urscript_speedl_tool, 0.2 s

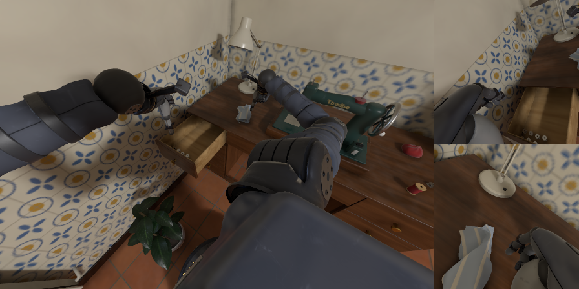R 207 483 702, -17 98 1, 45 7 89, 43, tips 15 6 125, 15 86 126, 6 43 74, -10 40 65, -21 39 59. L -149 300 373, 8 97 21, 15 20 -97, 96, tips 15 12 123, 21 -106 124, 4 -106 125, -13 -107 122, -28 -104 102. Camera 1348, 0 76 65, 100 0 0

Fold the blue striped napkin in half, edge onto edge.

speedl(in_tool([0.054, 0.012, 0.051, -0.04, -0.15, -0.61]), a=5) # right
rq_move(159) # right
set_thumb([0.000, -0.023, 0.000]) # right
set_index([0.001, 0.022, -0.001]) # right
set_middle([0.000, -0.002, 0.009]) # right
set_ring([-0.002, 0.000, 0.009]) # right
set_little([-0.002, -0.005, 0.004]) # right
speedl(in_tool([0.000, 0.000, 0.000, 0.00, 0.00, 0.00]), a=5) # left
rq_move(0) # left
set_thumb([0.000, 0.000, 0.000]) # left
set_index([0.000, 0.000, 0.000]) # left
set_middle([0.000, 0.000, 0.000]) # left
set_ring([0.000, 0.000, 0.000]) # left
set_little([0.000, 0.000, 0.000]) # left
